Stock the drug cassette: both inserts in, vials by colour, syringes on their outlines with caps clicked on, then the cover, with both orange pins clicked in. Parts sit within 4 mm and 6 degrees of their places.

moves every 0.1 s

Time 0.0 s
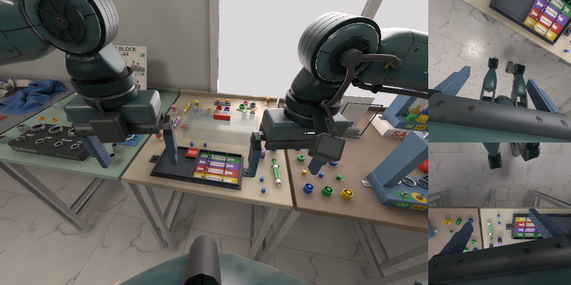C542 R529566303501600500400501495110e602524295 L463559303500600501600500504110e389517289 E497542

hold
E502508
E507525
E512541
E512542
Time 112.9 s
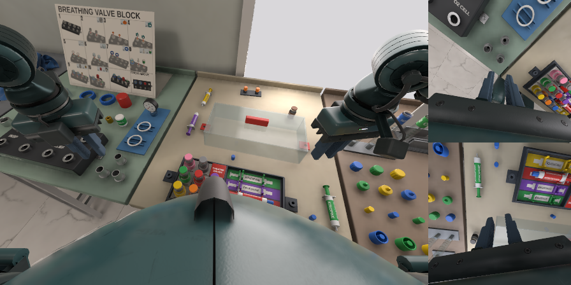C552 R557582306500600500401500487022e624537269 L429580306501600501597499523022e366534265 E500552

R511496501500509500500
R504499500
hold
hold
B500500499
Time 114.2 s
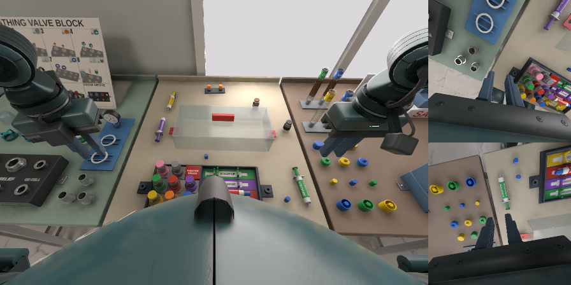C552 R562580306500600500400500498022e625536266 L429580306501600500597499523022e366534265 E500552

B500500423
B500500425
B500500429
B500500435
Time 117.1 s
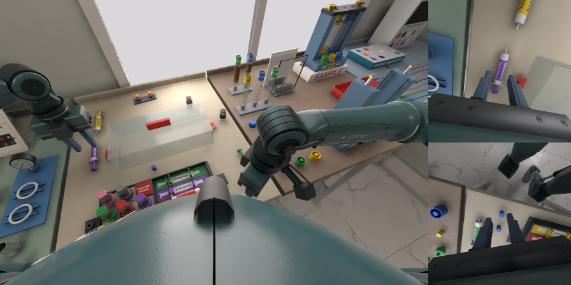C552 R521603296500600500436500423028e596550300 L402604329500600500593500538032e365540263 E500552

R498505499 L500504503
R497510499500500500495 L501509505500501501500
R497515499 L501515505
R498517499 L501518503500501500500
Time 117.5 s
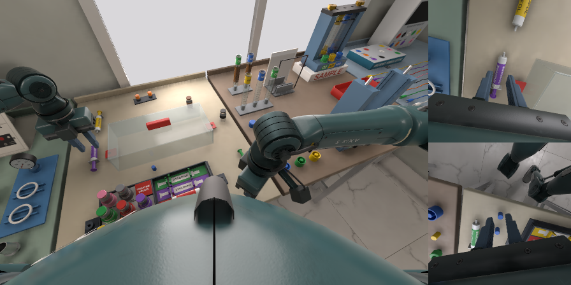C552 R520607295500600500436500423023e595552300 L402608331499600500593500537028e366541265 E500552

R499515499 L500516501
R500511499 L500511500
R500506500 L500506499
hold
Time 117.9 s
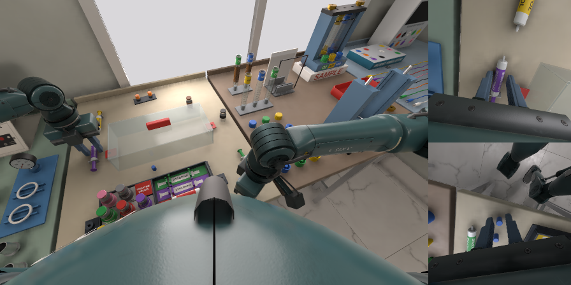C552 R520612295500600500436500423023e595555299 L402613331500600500593500536028e366542266 E500552

hold
R500500500500500499477 L500500500500500500472
hold
hold
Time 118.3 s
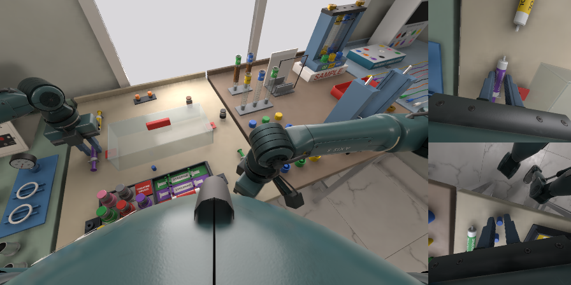C552 R520612295501600500436500423014e594555300 L402613331500600500593500536017e366542266 E500552

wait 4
R500501500
hold
hold
R499488500500503501500 L500488500
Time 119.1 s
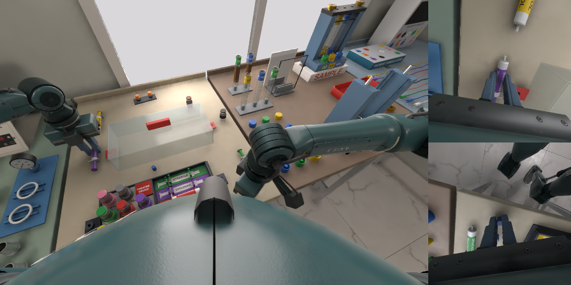C552 R520612295501600500436500424011e594555300 L402612331500600500593500536016e366542266 E500552

R498477501499508503500 L502474500500502500500
R497472504498521505500 L510457500502506498500
R495474507496533508500 L521449499505513496500
R493479509495540510500 L536452497509523493500e497488494
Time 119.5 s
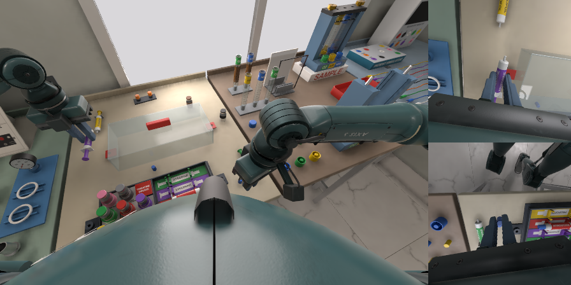C552 R518601297491600498413491451011e597552299 L408594330504600505597495523016e365539264 E500552

R492484509494543511500 L550463495513531491500e497490495
R491486510494545512500 L561476494516538489500
R492487510495545512500 L565488493517541488500
R492487511494545511500 L567495493517542487500
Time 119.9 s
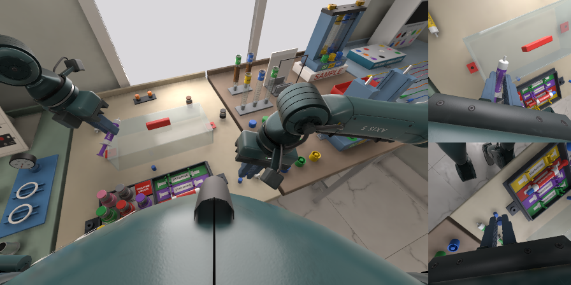C552 R514594301474597502405474514011e602553294 L434585327526594520592481466016e365537263 E500552

R492487511492546510500 L568497492517542487500
R493487511491545510500e504499496 L568497491517542488500
R493486511489545509500e502498499 L568497489518543487500
R494486511487545509500e500499500 L568497488518542487500
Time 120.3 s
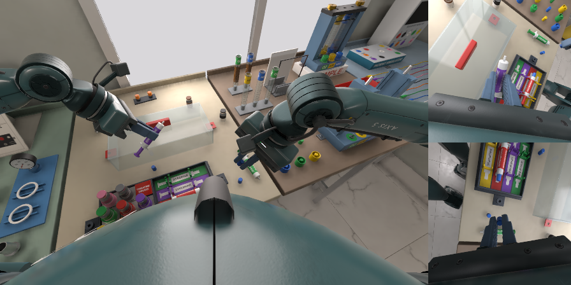C552 R511589306465593509438469573011e604553293 L462583322554582517550484415016e368540270 E500552

R494487510485544509500 L566498488517541488500
R494487510482543509500 L559504489515537489500e523515534
R493487509480542508500 L548510491512530491500
R493487509478541508500 L534507495507518494500
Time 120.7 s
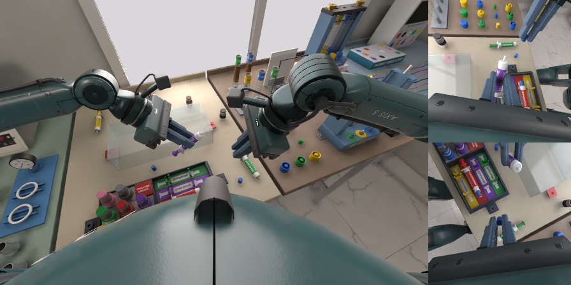C552 R509583310459591509497489599011e603553294 L485585318570571501502499400016e377546283 E500552

R493487508477539509500 L521500498
R493486508475539510500 L510498500
R493486508473538511500e500500499
R493487508472536511500
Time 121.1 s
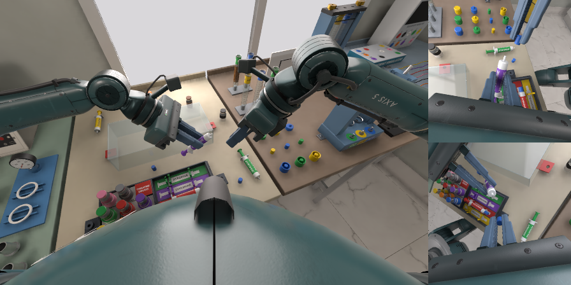C552 R506577313449586501549528582011e602554294 L489585317571571500500500400016e380548287 E500552

R493486508472536511500
R493486508472536511500 L500500500
R492486509473535511500
R491489509474533511500
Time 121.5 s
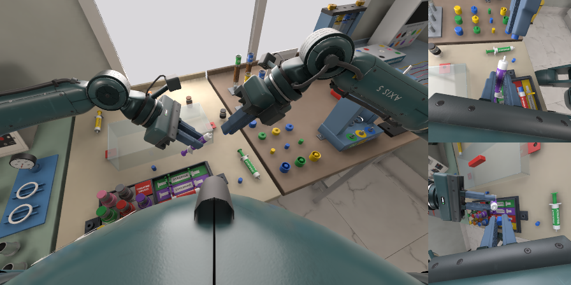C552 R502571317435576498572562531011e603556293 L489585317571571500500500400016e380548287 E500552

R490493508477529510500
R487502506485519507500
R485509503493510503500
R489508500497503501500
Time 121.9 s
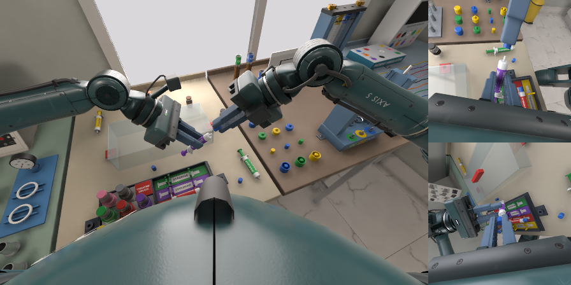C552 R497573319429571500571571500011e602559292 L489585317571571500500500400016e380548287 E500552

hold
hold
R501500500
R500501500
R500504499
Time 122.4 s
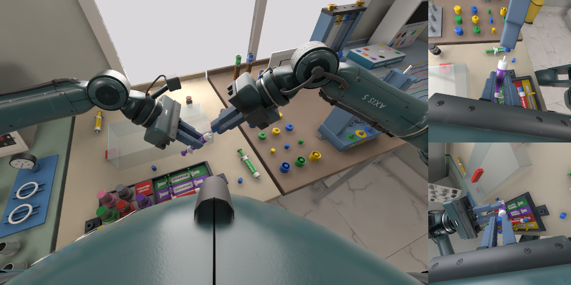C552 R497573319429570500570571500011e602559293 L489585317571571500500500400016e380548287 E500552

R499508499
R497508499
R496507499
R495506499
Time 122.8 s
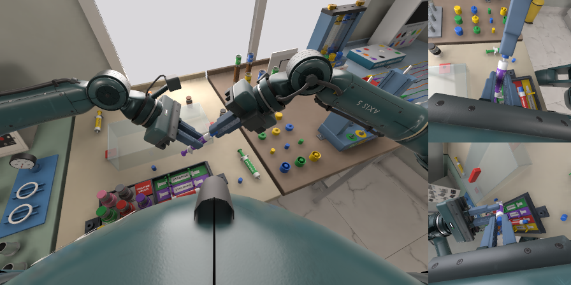C552 R495576318429570500570571500011e601561292 L489585317571571500500500400016e380548287 E500552

R496505499
R497503500
hold
hold
hold
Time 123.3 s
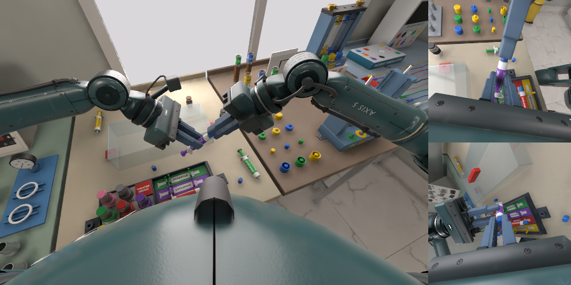C552 R494577318429570500570571500011e600562293 L488585317571571500500500400016e380548287 E500552

R497504499 L501499500
R494506499
R492508499
R490509499
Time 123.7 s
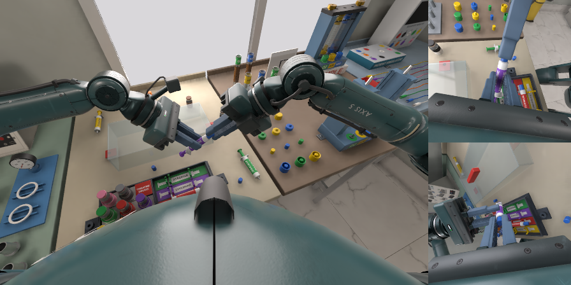C552 R493578318429571500571571500011e600562293 L487586317569572500501499400016e380548287 E500552

R490511499500500500500
R490511499
R490510498
hold
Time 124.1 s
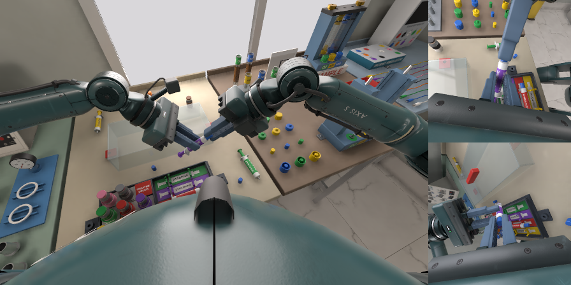C552 R492579319429571501571571500011e599563293 L486587318568573500501499400016e380548287 E500552

hold
hold
R498502498
R503497498
R506494499
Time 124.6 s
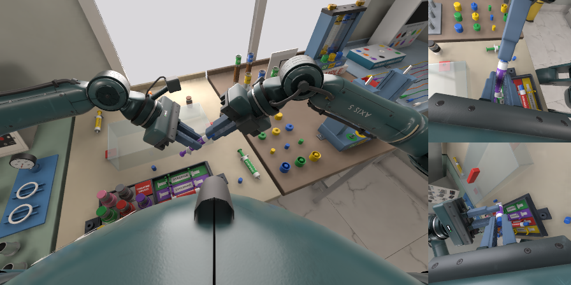C552 R494578318429570500570571500011e600562293 L488585317570571500501499400016e380548287 E500552

R507493499
R505495500
hold
hold
R500500500
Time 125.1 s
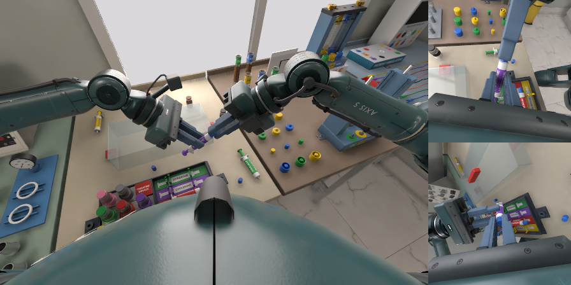C552 R495577318429570500570571500011e601561293 L489584317571570500500500400016e380548288 E500552

hold
hold
hold
R500500500
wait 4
R501499500500500500511
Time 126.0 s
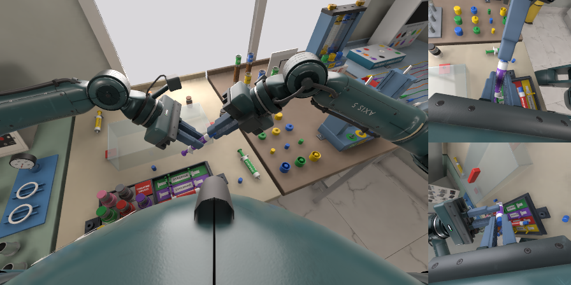C552 R494577318429571500571571500011e600562293 L489585317571571500500500400016e380548287 E500552

R503497500
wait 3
R500500500
hold
hold
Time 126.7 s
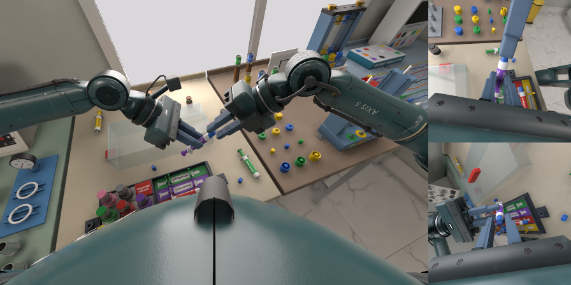C552 R495576318429571500571571500022e601561292 L489585317571571500501500400016e380548287 E500552

R509494499500500499500
R521490498500500497500
R540495495500500489500
R554504491500499482500 L500501499500500501500
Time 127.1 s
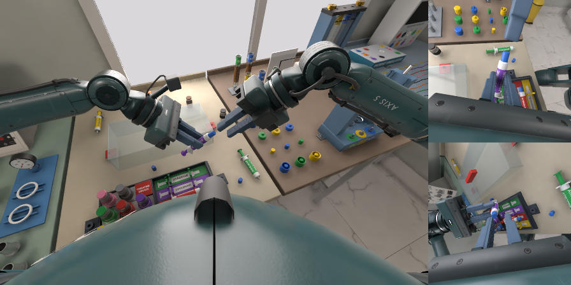C552 R504574317434575500575566500022e606557289 L489585317571571500500500400016e380548287 E500552

R563507488500499477500 L498504497500498505500
R568508487500499475500 L495509493499496510500
R570509486500500475500 L492515487496493518500
R570509486500499475500 L489520483495490524500
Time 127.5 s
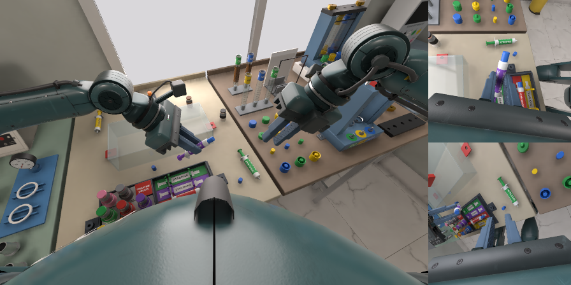C552 R532577312463593501593537501022e617549280 L487589315560580502506498400016e382546290 E500552

R569508487500499475500 L486525479495487530500
R564506488499499476500 L483527476494486533500
R551504490499500481500 L484524477494487531500
R535503493500500487500 L486519481495489526500e535491525
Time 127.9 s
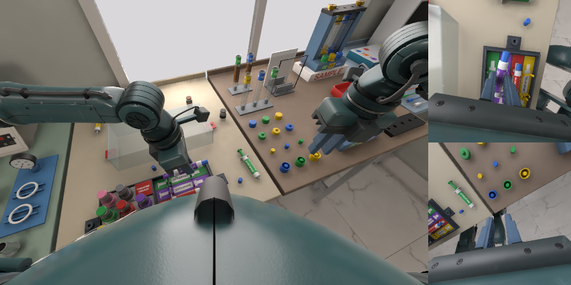C552 R557580307494600500600506502022e623543269 L480599305519598503526498403016e394542301 E500552

R518502497500500493500e504495492 L490513486496492519500e527494518
L493508490497495512500
L497504495499497506500
L499502498
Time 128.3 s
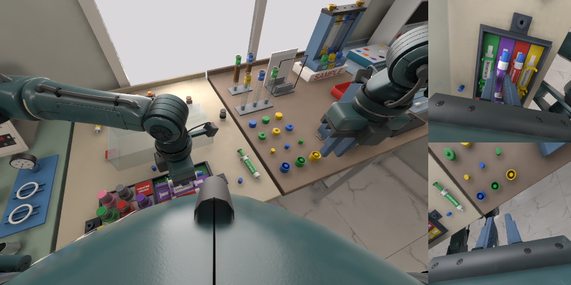C552 R562580306500600500600500502022e624542267 L477603301499600500535501406016e402540306 E500552

hold
hold
L500501499
L499502498502500500500
L498503498503500500500
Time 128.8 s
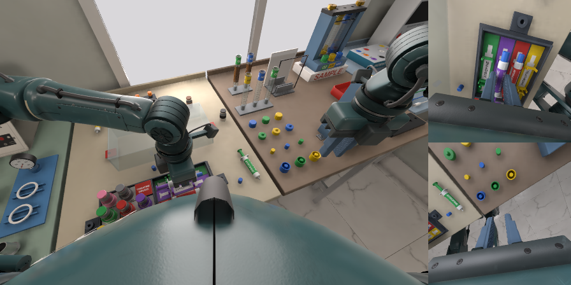C552 R562580306500600500600500502022e624542267 L477604301499600502535502406016e402541306 E500552

L498504499503500500500
L499505499
L500506499
L500506500
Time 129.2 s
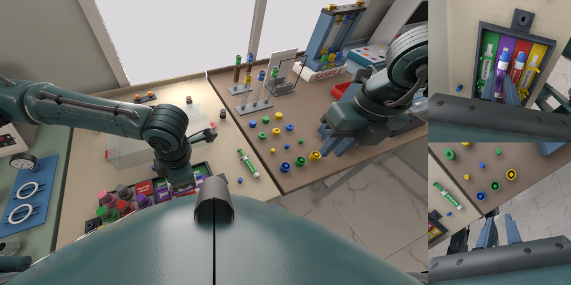C552 R562580306500600500600500502022e624542267 L476606300499600504535504406016e402542306 E500552

L500505500
L500505500
L500505500
L500505500
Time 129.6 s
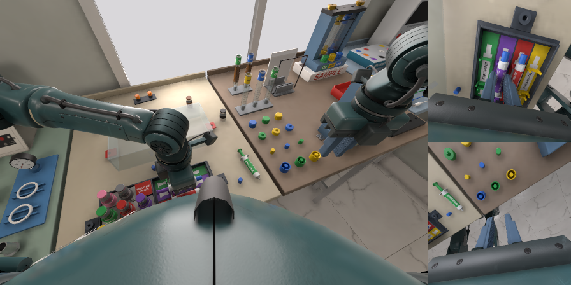C552 R562580306500600500600500502022e624542267 L476608300499600504535504406016e402543306 E500552

L500505499
L500504499
hold
hold
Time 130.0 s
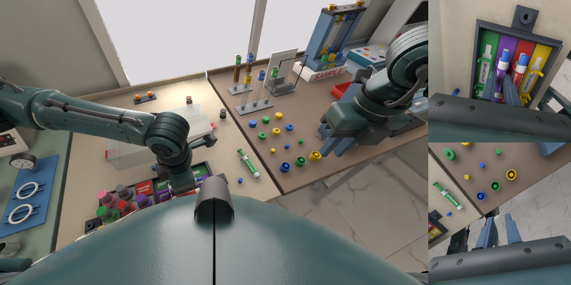C552 R562580306500600500600500502022e624542267 L476610300499600504535504406016e402544306 E500552

hold
L500500500500500500510
L500500500500500500507
hold
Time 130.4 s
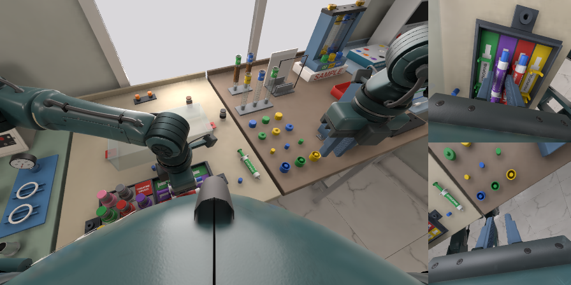C552 R562580306500600500600500502022e624542267 L476610300499600504535504406023e402544306 E500552

L500500500
hold
hold
R492505502500497499510 L500488500
R482512504500494499500 L498477501500497500506
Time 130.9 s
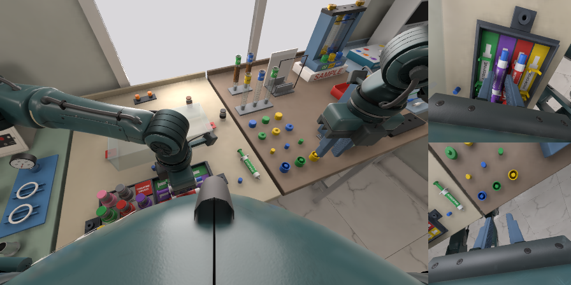C552 R559582307501600500600499505031e623543269 L476606300499600504535505407023e402543306 E500552

R469520508500490499500 L490475507499484500500
R460524510501487498500 L480482512499471499500
R454528511501484497500 L473492516499461499500e472494483
R453529512501484497500 L471501517499456499500
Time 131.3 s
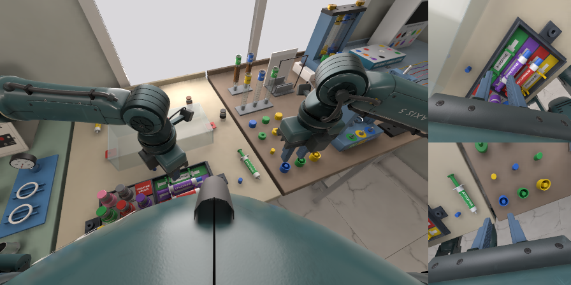C552 R543592311504600501597496524032e613550284 L468600305499600502572503431029e394539301 E500552

R455528512501485498500 L471506518499455499500
R458526510501486498500 L471507518500456499500
R468519508501490499500 L473506516500460500500
R479512505501493500500 L476505514499464500500
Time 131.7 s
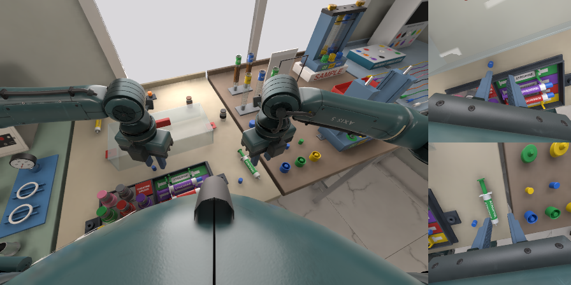C552 R527602315506600503591493540032e597557297 L456603313499600501599501486029e385541293 E500552

R490506503 L482504510499473500500
R497502501500499500500 L488503507500483500500e493498493
L495501504501492500500
hold
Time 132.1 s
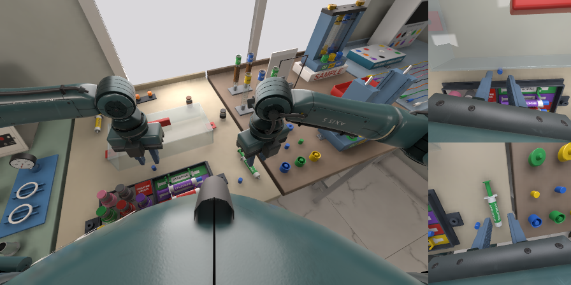C552 R526603316506600503590493542032e595558298 L452604315500600500600500509029e381541290 E500552

R500500500
L500500500500500500500
R499501500 L500501499
R497505500 L501505499
R496510499500499500496 L501511499500500500495
R496515499 L501516499
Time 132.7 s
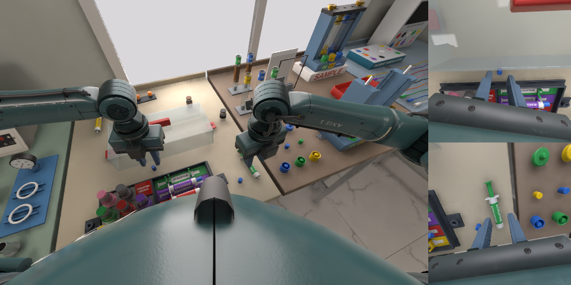C552 R525605316506600503590493543030e594559298 L452606315500600500600500509029e381542290 E500552

R498518500 L500518499
R499516500 L500515500
R500512500 L500511500
hold
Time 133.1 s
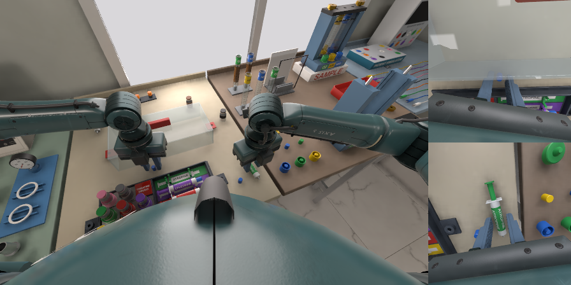C552 R524611316506600503590493543028e594562298 L452612315500600500600500509024e382545290 E500552

R500502500 L500502500
hold
R500500500500500500472 L500500500500500500477
hold
hold
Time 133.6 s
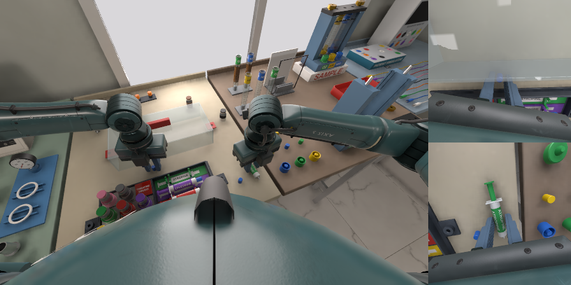C552 R524612316506600503590493543018e594563297 L452613315500600500600500509015e382545290 E500552

hold
hold
hold
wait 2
R500488500 L501489500500501500500
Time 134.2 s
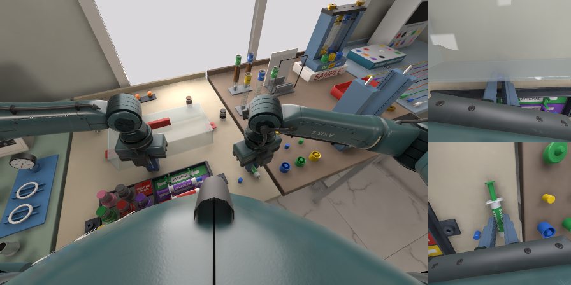C552 R524612316506600503590493543015e594563297 L452613315500600500600500509011e382545290 E500552

R500475500 L503476501501503500500
R500458501499502501500e501470510 L508461503504510501500
R500449503497506501500e501454513 L514453505508520502500
R500452508490518504500e501460509 L521454507512530504500
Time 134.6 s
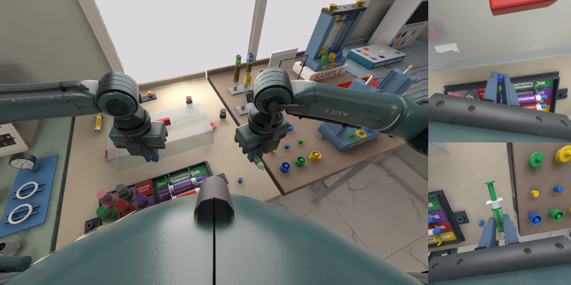C552 R524596316505600501592495540015e594551301 L455598316499600507600501493011e383539292 E500552

R500465512483530507500e503480502 L526462509514536505500
R500479516479537509500 L529470511515540505500
R500488517478539509500 L530476510516541505500e515483512
R499494517478539509500 L530481509517541505500
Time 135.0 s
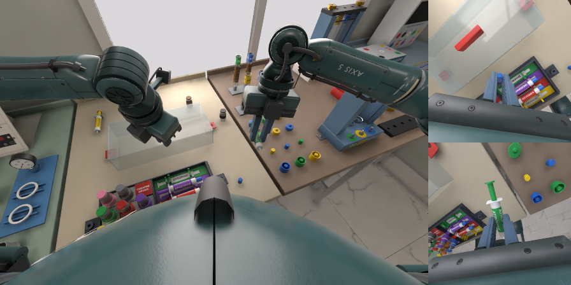C552 R524585322488596475599510491015e596547301 L467584320502596529581516443011e390531298 E500552

R498496518478539509500 L531483509516540505500
R498497519479539508500 L531483509516540505500
R498497519479538508500 L532483508516541505500
R497496518481536508500 L532483507516541505500e504491502
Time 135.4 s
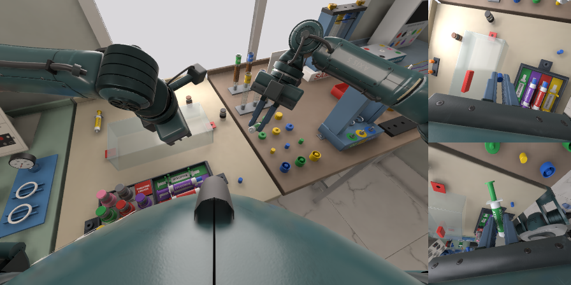C552 R523583330457582461576509436015e598551298 L480577323517587546534538414011e395527301 E500552

R496494516483531507500 L532483507516541505500e504492501
R493491509489521505500 L532483506516540505500e501495501
R490489501494511503500 L532483506517541504500e500495499
R492492498498504501500 L532483505517541504500
